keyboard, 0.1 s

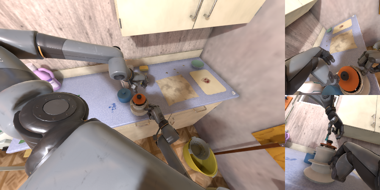R 28 585 306, -59 55 59, -6 -76 64, 0, tips 23 43 81, 23 46 123, 6 44 75, -13 40 67. L -16 449 376, 0 100 -1, -69 -1 -73, 47, tips 17 -15 123, 26 -78 125, 6 -79 124, -13 -40 66. Base. Head 30 54. Camera 648, 0 81 59, 100 0 0

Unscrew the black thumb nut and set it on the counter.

R> f1 index 0 1 0 L> a1 f5 s9
